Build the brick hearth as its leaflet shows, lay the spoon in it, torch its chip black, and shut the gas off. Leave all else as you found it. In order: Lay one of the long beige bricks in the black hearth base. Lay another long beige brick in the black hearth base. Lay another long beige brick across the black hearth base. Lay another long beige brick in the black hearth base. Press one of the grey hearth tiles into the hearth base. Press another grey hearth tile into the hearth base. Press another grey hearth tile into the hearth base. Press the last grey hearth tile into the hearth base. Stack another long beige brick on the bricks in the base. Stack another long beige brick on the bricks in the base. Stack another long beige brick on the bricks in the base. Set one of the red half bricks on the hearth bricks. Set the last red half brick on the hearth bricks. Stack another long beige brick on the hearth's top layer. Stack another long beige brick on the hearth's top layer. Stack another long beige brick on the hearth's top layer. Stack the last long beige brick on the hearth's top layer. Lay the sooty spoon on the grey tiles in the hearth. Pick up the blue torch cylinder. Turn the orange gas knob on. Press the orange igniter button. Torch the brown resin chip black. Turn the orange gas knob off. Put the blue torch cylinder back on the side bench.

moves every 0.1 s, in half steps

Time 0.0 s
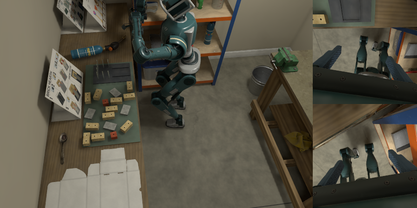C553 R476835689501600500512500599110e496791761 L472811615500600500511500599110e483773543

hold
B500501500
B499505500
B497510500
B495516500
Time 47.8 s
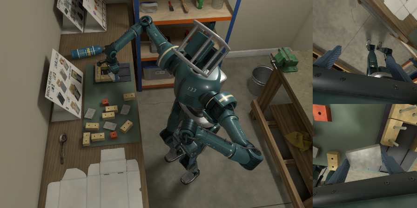C553 R432840563501600500451500587077e488764606 L536779387500600501444499583110e602753369

R495494620500544498500
R495498618502544500500
R494500608502540500500
R496510586500532500500
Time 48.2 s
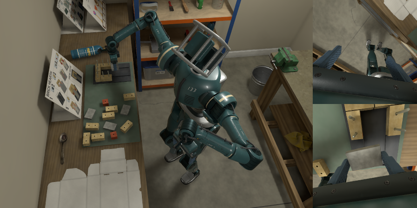C553 R431840587502600500479500598077e497756609 L536779387500600501444499583110e602753369

R496526562500524500500
R496548538500514500500
R498564518500506500500
R499560506502502500500
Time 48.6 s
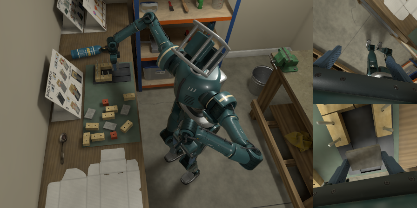C553 R431851594502600499488501599077e495758609 L536779387500600501444499583110e602753369

R500544500
R500522500
R502508500
hold
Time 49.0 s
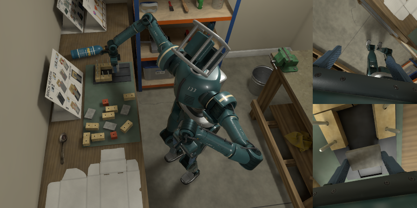C553 R431855594502600500488500599077e493760608 L536779387500600501444499583110e602753369

hold
R498504500496500500500
R498510500492500499500
R500516498490500497500
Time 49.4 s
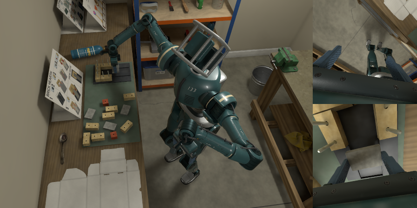C553 R431857594502600497488504599077e492760608 L536779387500600501444499583110e602753369

R500520498488500497500
R498520498488500497500
R498520500490500499500
R500520500494500499500
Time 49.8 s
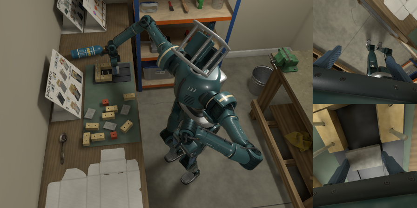C553 R430861594504599489488511599077e491763607 L536779387500600501444499583110e602753369

R500520500
R500512504
R499504506502500500500
R499502506508500501500
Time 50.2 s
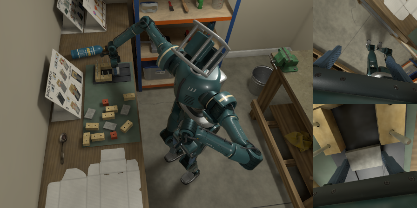C553 R430863594504599489488512599077e489764607 L536779387500600501444499583110e602753369

R500504502514500501500
R500506500516500501500
R498506500514500501500
R486504497508500501500
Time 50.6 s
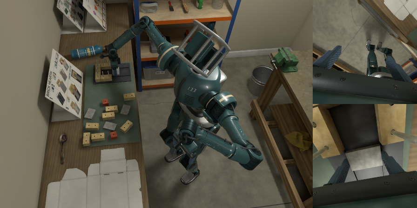C553 R430865594503600500488500599077e489764606 L536779387500600501444499583110e602753369

R476502496
R476500496
R484500499
R492500499
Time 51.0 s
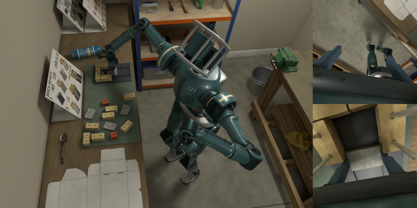C553 R426865594503600500488500599077e486767605 L536779387500600501444499583110e602753369

R496500500
hold
hold
R500502500500500500512
hold
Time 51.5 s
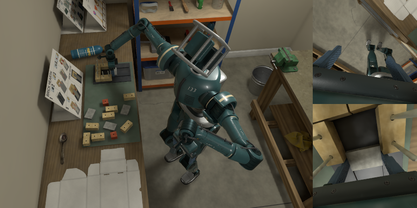C553 R426865594503600500488500599078e486767605 L536779387500600501444499583110e602753369

hold
hold
R500498498
R500484498
